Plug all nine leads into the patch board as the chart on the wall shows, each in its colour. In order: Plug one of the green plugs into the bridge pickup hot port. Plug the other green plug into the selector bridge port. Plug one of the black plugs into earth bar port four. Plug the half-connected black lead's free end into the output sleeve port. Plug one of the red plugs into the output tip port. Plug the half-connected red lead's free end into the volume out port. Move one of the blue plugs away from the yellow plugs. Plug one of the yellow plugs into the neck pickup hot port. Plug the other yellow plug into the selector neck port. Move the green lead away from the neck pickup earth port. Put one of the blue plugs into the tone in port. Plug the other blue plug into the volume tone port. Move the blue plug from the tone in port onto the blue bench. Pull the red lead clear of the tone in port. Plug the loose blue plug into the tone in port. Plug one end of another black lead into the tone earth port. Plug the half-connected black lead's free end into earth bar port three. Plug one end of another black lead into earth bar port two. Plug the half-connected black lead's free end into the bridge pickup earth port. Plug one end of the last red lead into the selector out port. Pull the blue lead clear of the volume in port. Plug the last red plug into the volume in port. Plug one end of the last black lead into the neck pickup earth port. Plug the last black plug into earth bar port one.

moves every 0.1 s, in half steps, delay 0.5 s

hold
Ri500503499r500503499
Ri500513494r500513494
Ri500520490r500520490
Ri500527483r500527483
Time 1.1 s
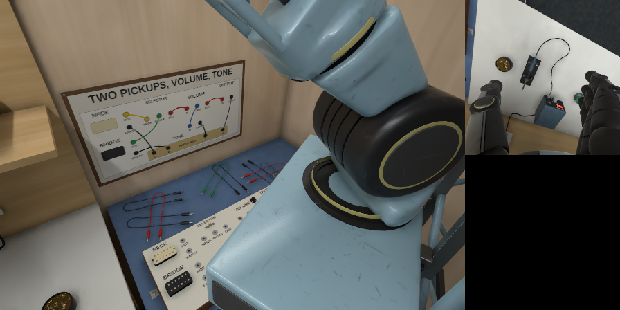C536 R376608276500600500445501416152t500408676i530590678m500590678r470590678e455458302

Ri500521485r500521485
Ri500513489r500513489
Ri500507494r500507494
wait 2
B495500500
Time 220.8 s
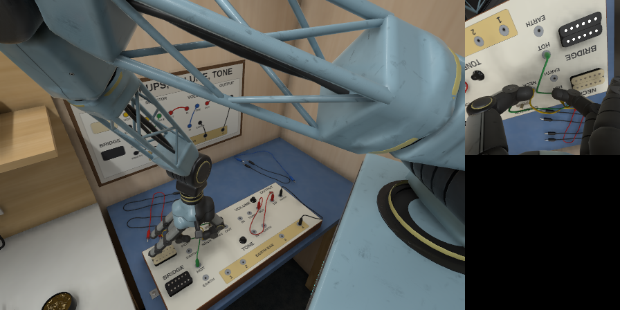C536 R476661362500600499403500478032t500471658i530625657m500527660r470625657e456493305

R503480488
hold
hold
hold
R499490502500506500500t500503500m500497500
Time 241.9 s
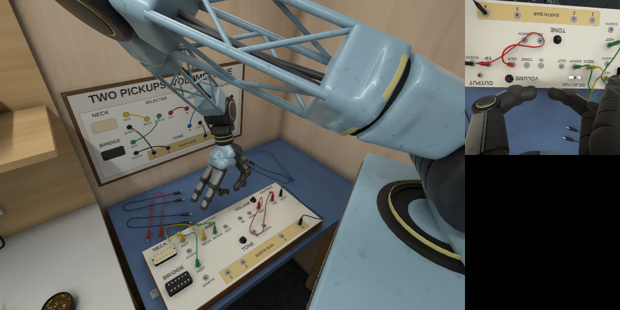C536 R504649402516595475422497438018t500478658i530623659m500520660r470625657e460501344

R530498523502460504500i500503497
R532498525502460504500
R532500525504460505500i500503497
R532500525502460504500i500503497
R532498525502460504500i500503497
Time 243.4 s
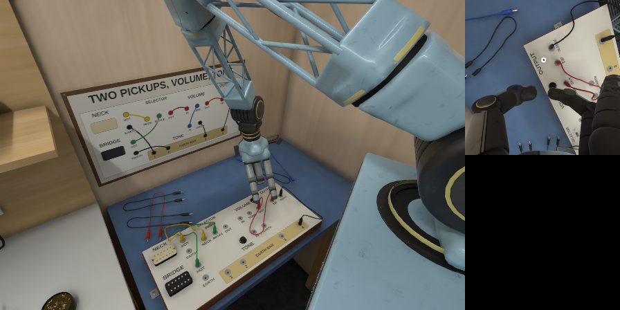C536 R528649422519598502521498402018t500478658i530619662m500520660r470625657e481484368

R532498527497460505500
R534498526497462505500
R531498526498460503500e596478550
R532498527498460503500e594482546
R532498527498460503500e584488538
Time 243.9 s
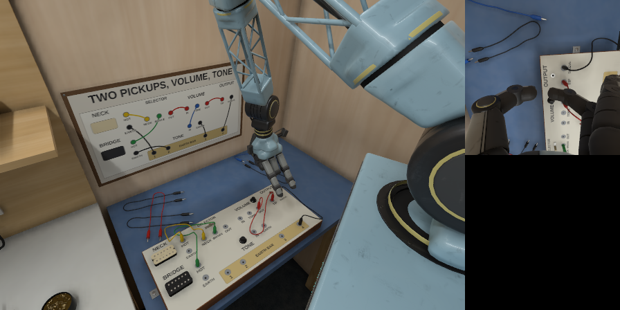C536 R536649429514599508555499417018t500478658i530619662m500520660r470625657e502475384

R532500525498462503500
R532500525498460503500
R532498527496460502500
R532498527496460502500
R529500525496462502500
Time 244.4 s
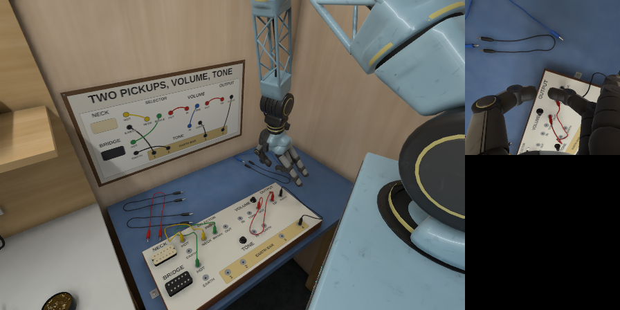C536 R544649435509599509579499439018t500478658i530619662m500520660r470625657e520471394

R532500525496460502500
R532502527496460502500
R532506527494460501500
R531518526496462500500
R531530526497460501500
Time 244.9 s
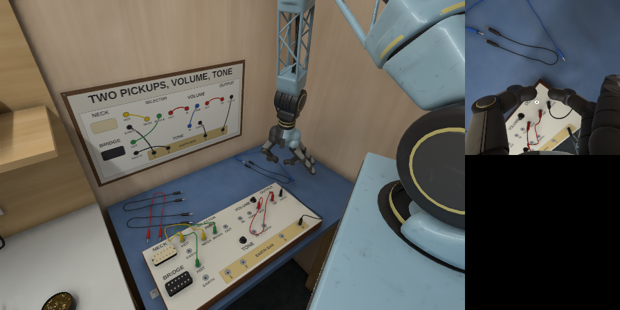C536 R552649442503600507597499475018t500478658i530619662m500520660r470625657e539470402

R532546525497460501500e533546535
R531556526497460501500e526556537
R524560522497462498500e525558535
R522552518497464498500e529550530
R517538511498470499500e522536521
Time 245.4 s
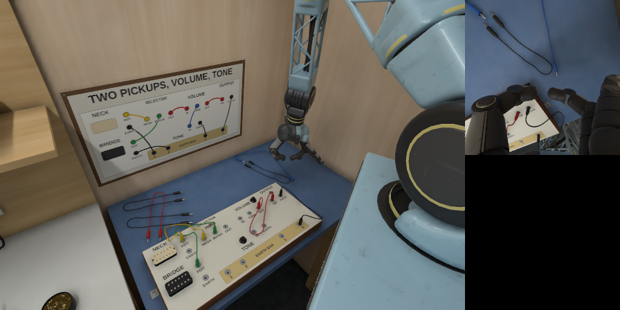C536 R560650449500600504600499508018t500478658i530619662m500520660r470625657e546473406

R512524507500480500500e516522512
R504512505500490500500
hold
hold
hold
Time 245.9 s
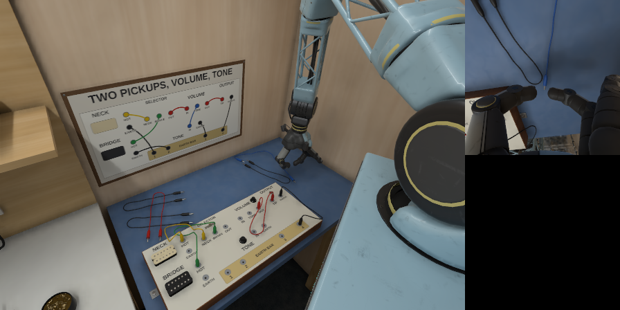C536 R567664455500600500590500543018t500478658i530619662m500520660r470625657e554487415

R508514479
R516530458
R520546453500502500500
R515550465
R508544479500502500500
R501534494
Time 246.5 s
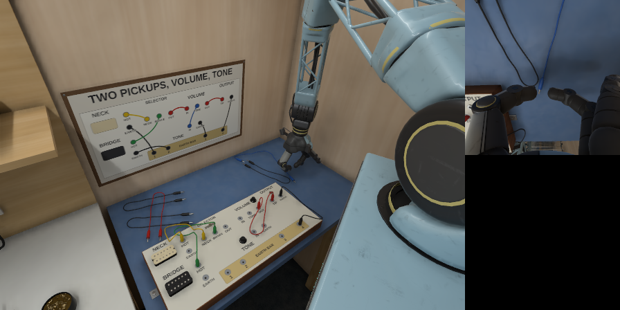C536 R568667456500600500586500551018t500478658i530619662m500520660r470625657e556490417

R499518506
R494508513
R488500530i500506495
R483500546i500506494
R482500543
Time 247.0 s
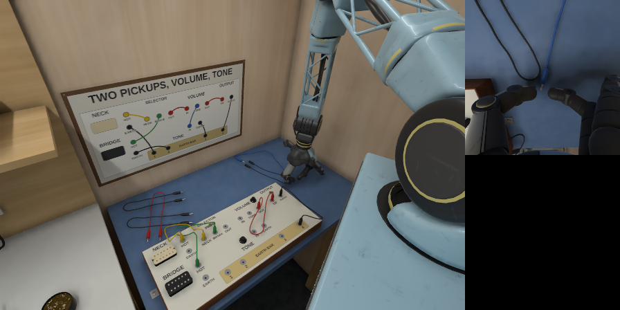C536 R572679447500600499587500550018t500478658i530619662m500520660r470625657e563498421

R486500529
R497500508i500505495
R503500495i500505496
R503502492
R500504496
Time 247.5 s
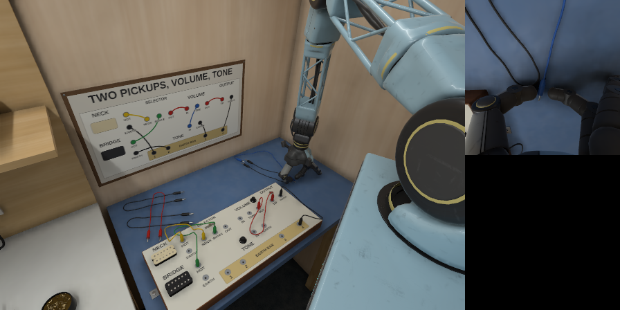C536 R569680454500600499587500550018t500478658i530622659m500520660r470625657e558501421

Ri500501499
hold
hold
R500504500t500503500m500497500
R499504502t500505500m500495500
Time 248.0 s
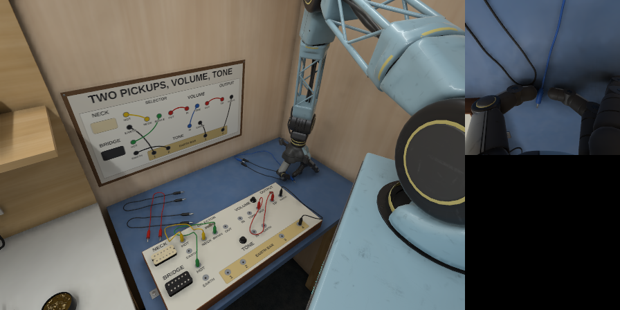C536 R569680456500600500587500550018t500478658i530625657m500520660r470625657e557501421

hold
Rt500504500m500496500
R500506500m500496501
Rt500503501m500496501
Rt500498501m500501501
Rt500505497i500497503m500491495r500497503
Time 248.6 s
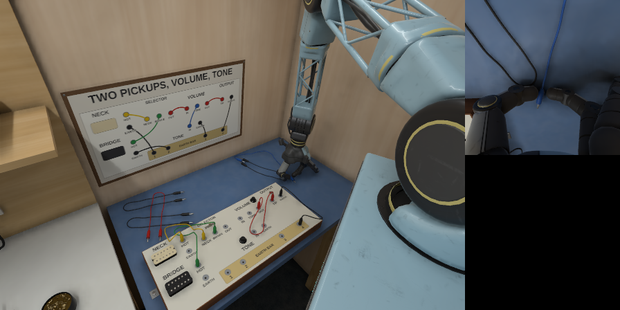C536 R569681456500600500587500550010t500482657i530625657m500516659r470625657e557502421

Rt500506496i500494505m500489494r500494505
Rt500505498i500494505m500492497
Rt500502500m500497499
Ri500495504m500498500r500495504
R499502497r500495504
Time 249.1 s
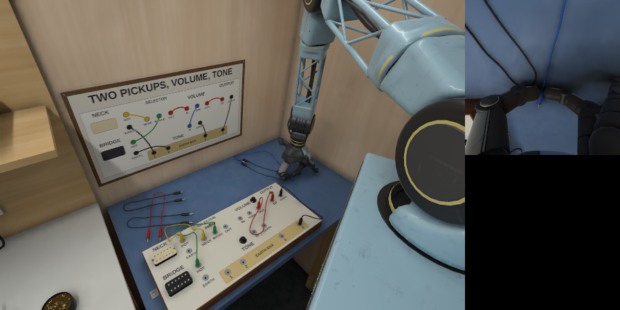C536 R569681456500600500587500550006t500484657i530625657m500513659r470625657e557502421

R499496497
R499488497
R499478497t500503499m500496498r500498501
R500468500m500495498
R501466503t500503499i500498502m500494497r500498501
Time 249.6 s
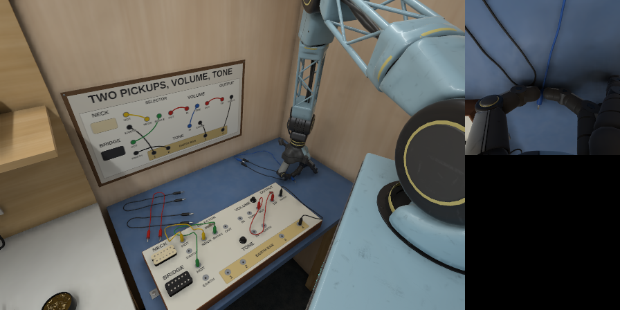C536 R569681456501600500587499550004t500484657i530620661m500512659r470620661e556502421

R500478500t500504499i500496503m500493497r500496503
R500492500t500505498m500493496r500495504
Ri500498501m500492496r500494504
Rt500506497i500496502m500491495r500493505
R501496498i500494504m500490495r500493504
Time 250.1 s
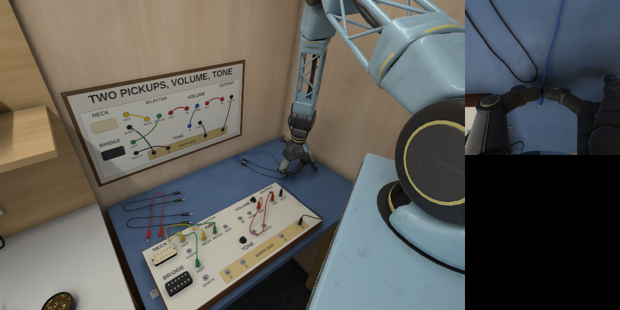C536 R569675456500600500587500550003t500485657i530617664m500511660r470616664e556496419

R501482498t500507497i500492505m500489494r500494504
R500464500t500507496i500492505m500488493r500495503
R497444501500504500500t500508496m500487493r500495503
R496428502500508500500i500495503m500486492r500495502
R491414504500512500500t500509495i500496502r500496502
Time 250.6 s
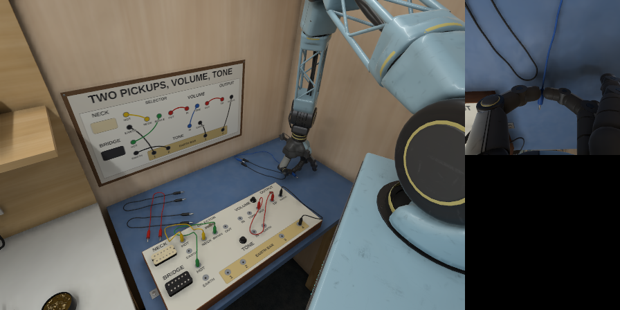C536 R569674456500600500587500550003t500485658i530610668m500511660r470607670e556495419

R484404507500516500500m500485491
R478398510499520497500m500484490r500501500
R471400513499522497500t500510494i500501499r500502499
R463402517499522497500i500503498m500483489r500503498e443442448
R462402519498522499500t500511494i500504498m500482489r500503498e447448448
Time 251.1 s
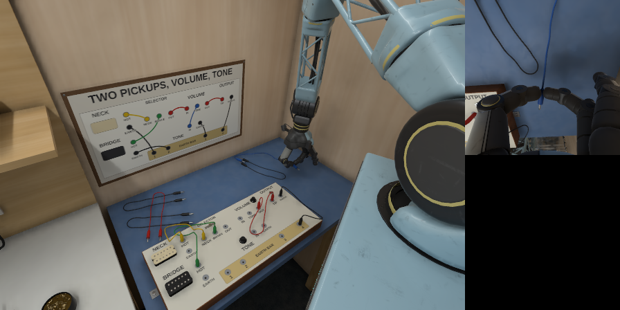C536 R568658456500600500589500545002t500485658i530601674m500511660r470599674e553483413

R462400519498522499500t500511493m500482488r500503498e447452446
R461402518499522497500i500502499m500481487
R460402520499522497500t500512493m500480487
R461402521498522499500
R461402521498522499500t500513492m500479485
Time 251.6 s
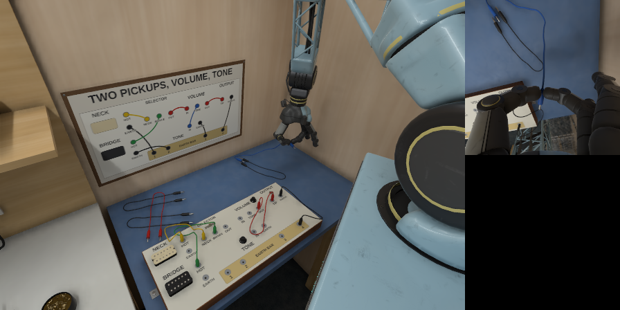C536 R561635459501600501596499529002t500485658i530601673m500511660r470601673e542469402

R461400518499522497500i500499500m500478485r500499501
R461400518499522497500
R460402520498522499500t500514491i500498501m500477484r500498501
R463404522498522499500e456492461
R463406522498522499500i500498501m500476483r500498501e437506461
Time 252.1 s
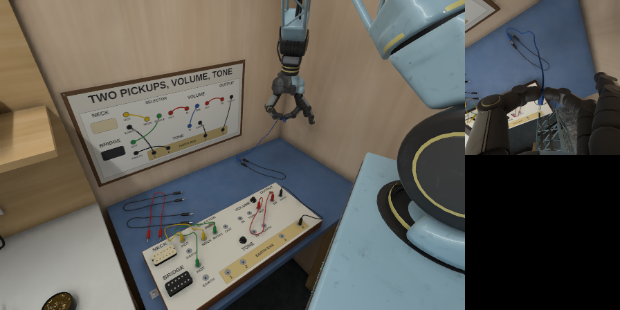C536 R550606465502600500600498507002t500486658i530604672m500511660r470603672e528455385

R462414516499522497500t500515490i500498501m500475482r500498501e446506466
R468424513499522497500e468500475
R480442513498522499500t500516490i500497501m500474481r500497501
R486458510498520499500
R490478505498512499500t500516489i500497502m500473479r500498501
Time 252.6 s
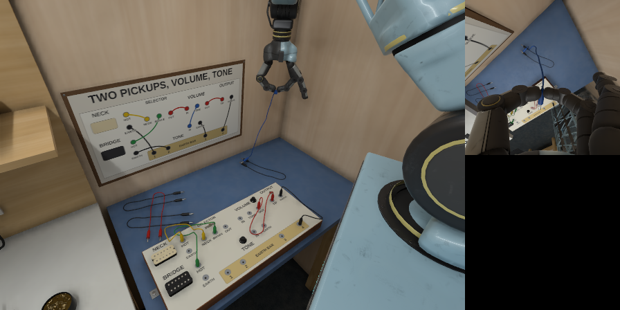C536 R541581469503600500599497486002t500486658i530601673m500511660r470601673e518451373

hold
Rt500516490i500497502m500473480r500497502
R502502501500500500500t500512492i500495502m500478484r500494503
Rt500509495i500493503m500483489r500492503
R497500498500502500500t500507496i500496502m500485491r500496502
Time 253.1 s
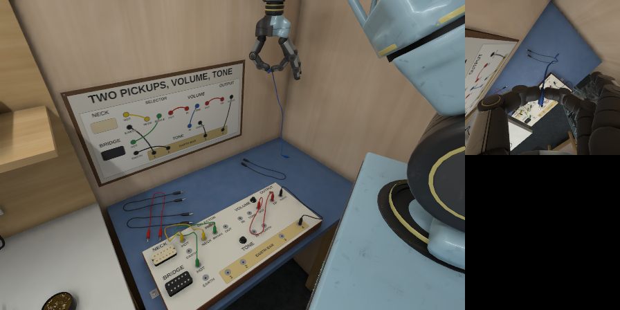C536 R535567472504600499595496469002t500486658i530598674m500511660r470598674e513451369

R482498491500510500500i500499500r500501500
R467500484500518500500i500502499
R457500478499522497500t500509495m500484490r500502499
R457500478499522497500t500510493i500502499m500481487
R459500479498522499500t500512492i500502499m500478485r500501499
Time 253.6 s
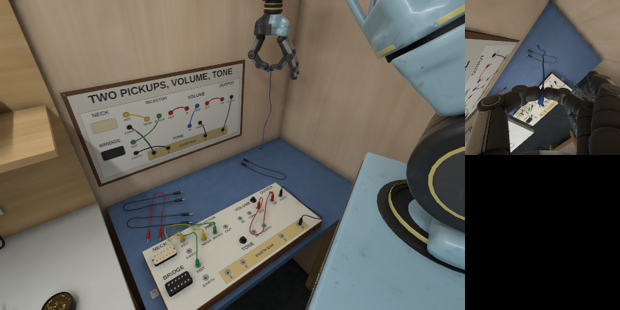C536 R534567472504600498595496469002t500486658i530591678m500511660r470591678e513451369

R456500480500522500500t500514491m500476483
R440500472502522497500t500516490m500474480
R423500461507522493500t500517489m500471478
R414500456512522489500
R419500456514520485500
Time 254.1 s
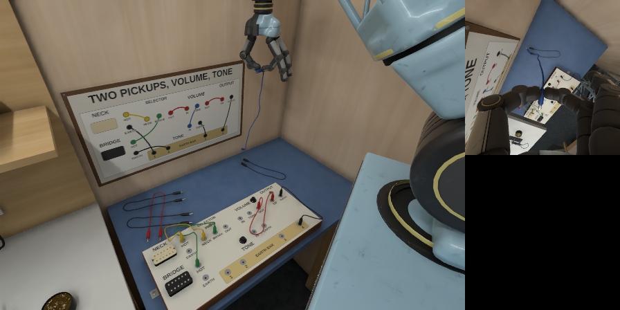C536 R525567467505600497587494452002t500486658i530594677m500511660r470594677e506452364

R434500466515520483500
R448502474515520483500
R454502479515520483500e425550439
R456506480514520481500e415570440
R454522479513522480500e418580446
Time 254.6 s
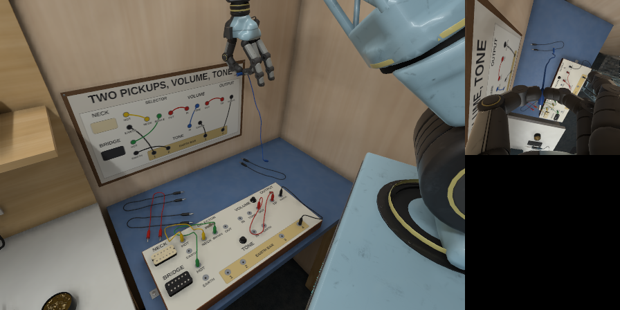C536 R506567458512599503576493435002t500486658i530594676m500511661r470594676e493454349

R461542480512522481500e427584459
R478562486510520480500e434590473
R495576490510520480500e440594484
R506586483511520479500e444598484
R513590468509520478500
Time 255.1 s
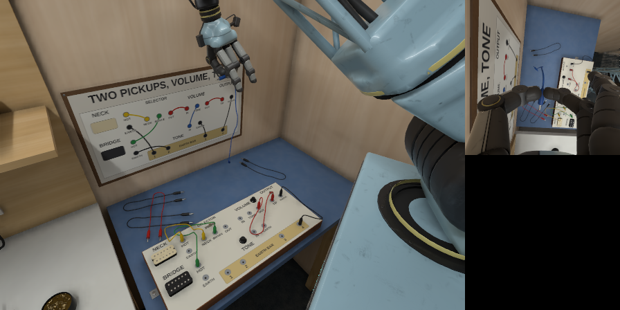C536 R494568452528595513560492421002t500486658i530594676m500511661r470594676e474467333

R522586450508520479500t500515490m500473480
R529576438508520479500t500516489m500472478
R536568423507520478500t500517488m500471477
R538564416505520477500
R541562412504520479500t500517489
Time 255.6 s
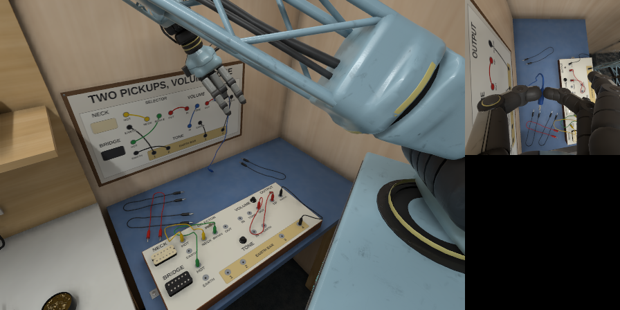C536 R493588447548587514543491410002t500486658i530594676m500511661r470594676e459492327

R541562412502520478500
R541562412500520477500
R540562414500520477500
R541562415500520477500
R542562413499522476500
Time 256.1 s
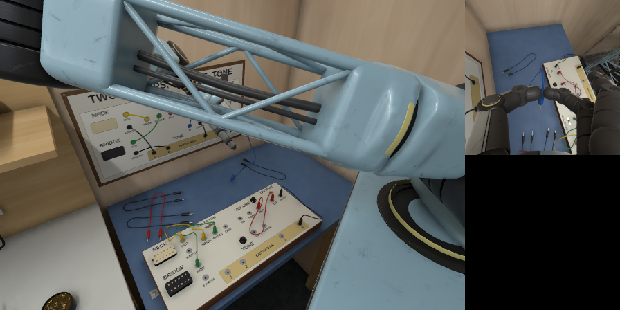C536 R502605427565575509524491403002t500486658i530594676m500511661r470594676e450513313

R540564417498522477500
R538568420497520479500
R538574424497520479500
R535578428496518481500
R531584435497514486500
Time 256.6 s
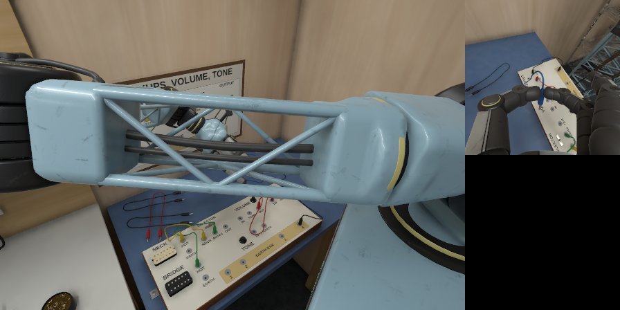C536 R513621404580560497504489401002t500486658i530594676m500511661r470594676e447535300

R527586441498510492500
R523582451498506496500
R519570462
R513556475
R507542485
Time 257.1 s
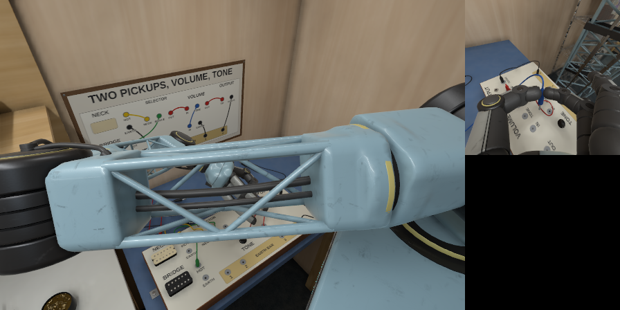C536 R523640385588545483487488402002t500486658i530594676m500511661r470594676e448555295

R503524492t500518488m500471479
Rt500515490i500498501m500475483r500499501
Rt500512493i500495502m500480488r500495502
Rt500509495m500485491
Ri500499501r500499500
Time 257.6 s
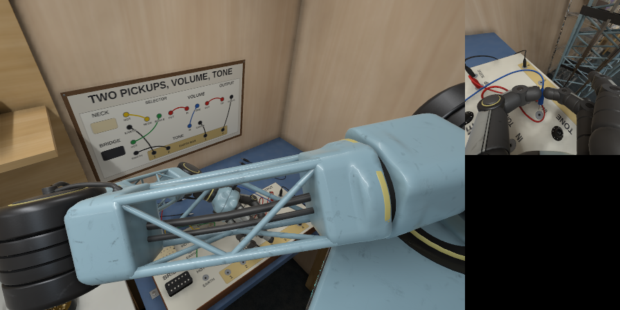C536 R527657375588543480484488402002t500486658i530594676m500511661r470594676e450566293

R499502502i500502499r500502499
R492508505
R491514504i500503499r500503499
R494516501
R501514498
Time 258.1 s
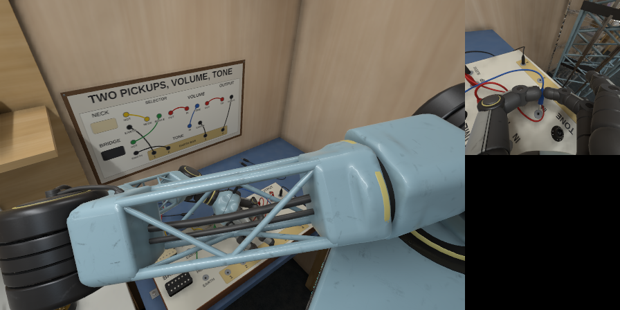C536 R527658375588543480484488402002t500486658i530590678m500511661r470590678e450566293

R501510498
hold
hold
Rt500511493m500482489r500501500
R497500501t500509495m500485491
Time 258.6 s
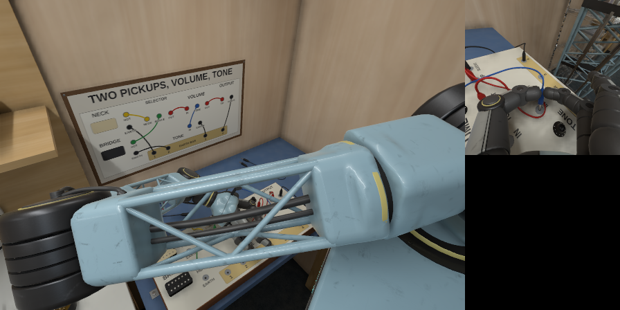C536 R526661376588543480484488402002t500486658i530594677m500511661r470594676e450568294

R492498502
R486496503501500503500t500511493m500482489
R481494504502500508500t500513492m500479487
R479496503502502513500t500515490m500477484
R480500502503502518500t500517489m500474482
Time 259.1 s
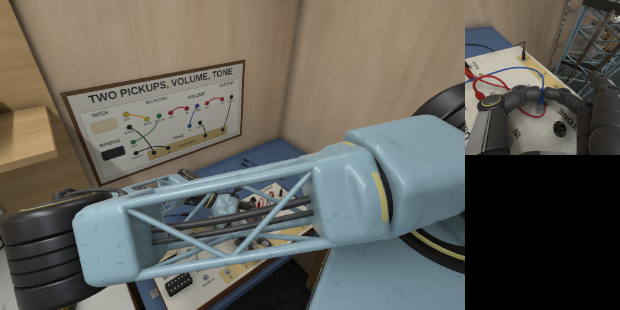C536 R526662376588543480484488402002t500486658i530594677m500511661r470595676e450568294

R482502503503502521500t500519487m500472479
R487504502503502521500t500520486m500471478
R491506499502502515500
R496504500501502510500
hold
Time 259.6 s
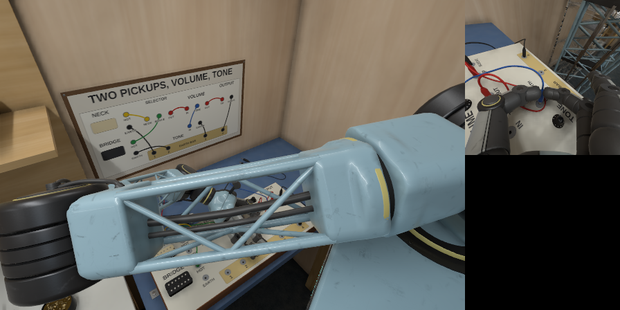C536 R523661376584550480484488402001t500486659i530594677m500510661r470595676e449562295

hold
R490506496
R489512495
R489518495
R490522496
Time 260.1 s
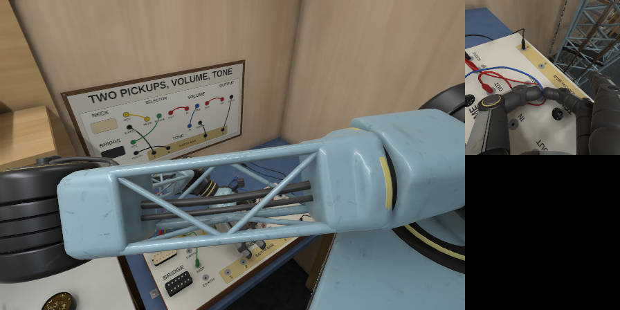C536 R521661376578559480484488402001t500486659i530594677m500510660r470595676e448556296

R490528496496498502500
R490532496
R490532496
hold
hold
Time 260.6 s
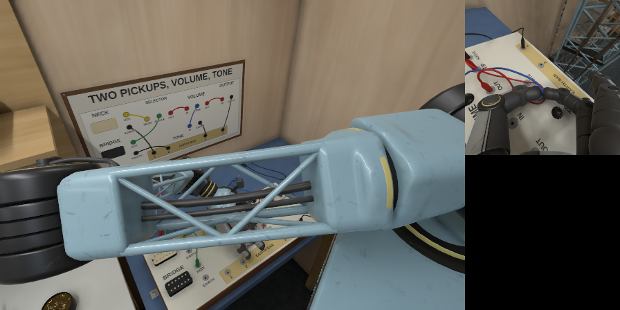C536 R521662376578559480483488402001t500486659i530594677m500510660r470595676e448557296

R489520495t500517489i500503498m500474483r500502499
R489512495t500509494i500515492m500486492r500514492
R488508497t500499498i500524485m500501499r500522487
R489504498499500502500t500495500i500521486m500507501r500521486
R492502497500502512500i500515489m500508501r500516489
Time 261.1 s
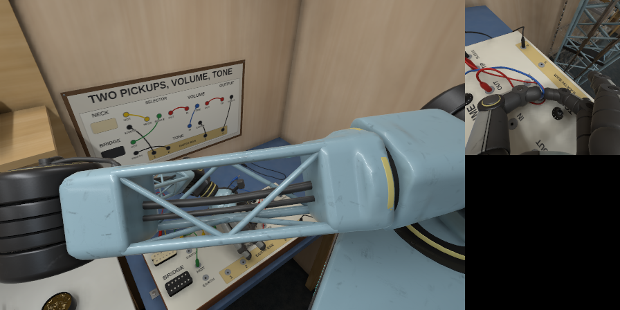C536 R521662376578559480484488402001t500486658i530594677m500511659r470595676e448557296

R501496498502502523500t500497500i500509493r500510492
R506492501504504528500m500502501
R506492501505504529500i500503498
R504494500504504531500m500499500
R506496499504504531500
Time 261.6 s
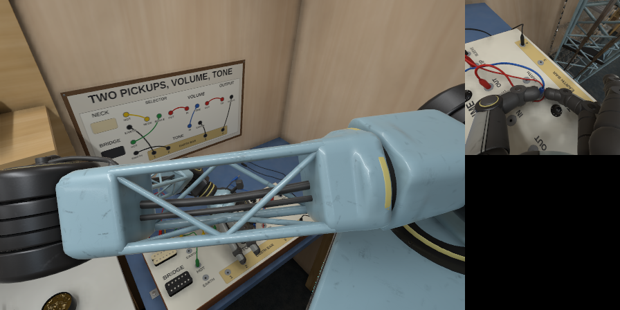C536 R520663376577561480484487402008t500483658i530617663m500514659r470617663e448556296

R506496501504504531500
R503496502504504528500
R502498501503502518500t500501500
hold
hold
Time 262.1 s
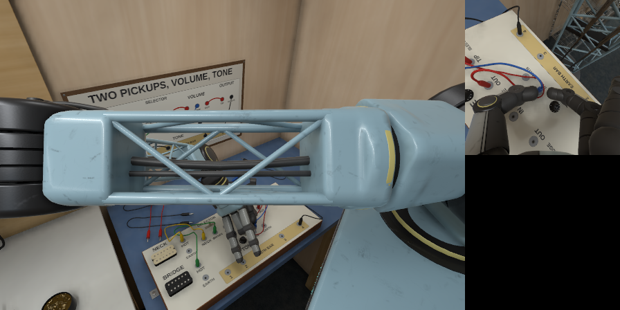C536 R520662375558579479484486402014t500480658i530625657m500517660r470624657e447541302

hold
R499500502t500501500m500498500
R499502502t500504500m500495500
R497502501t500504500m500495500
Rt500504500m500495500
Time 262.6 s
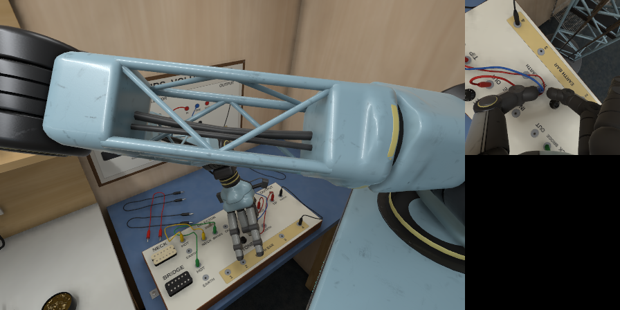C536 R521662376544588480485486402013t500481658i530625657m500517660r470624657e447528311

Rt500504500m500495500
Rt500504500m500495500
Rt500502498i500499501m500494496
Rt500510494i500496503m500482489r500494505
Rt500516489i500493506m500473480r500493506
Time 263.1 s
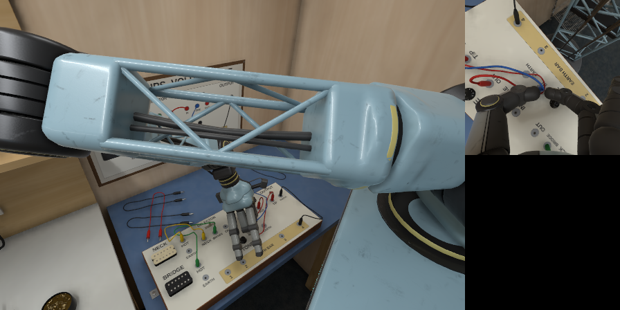C536 R520662376544587480485486402004t500485658i530625657m500512660r470624657e447528310

Rt500519488i500493506m500470478r500492506
Ri500492506r500492506
Ri500492506r500492506
Rt500519487i500492506m500469477r500492505
Ri500492505r500492505
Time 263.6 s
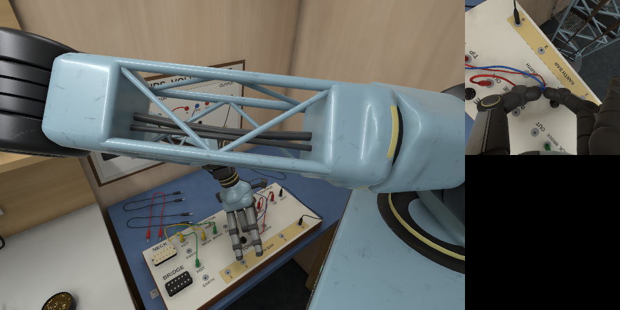C536 R520662376544587480485486402003t500485658i530622659m500511661r470621660e447528310

Ri500492505r500492505
Rr500492505
Ri500494503r500492504
hold
R502500501i500495502r500496502
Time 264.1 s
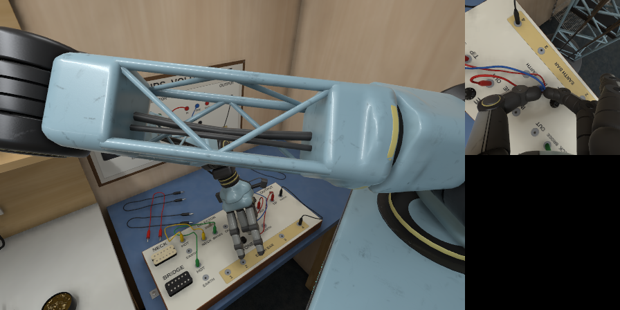C536 R520662376544587480485486402002t500486659i530609669m500511662r470608670e447528310

Ri500495502r500496501
Ri500495502r500497501
hold
hold
hold
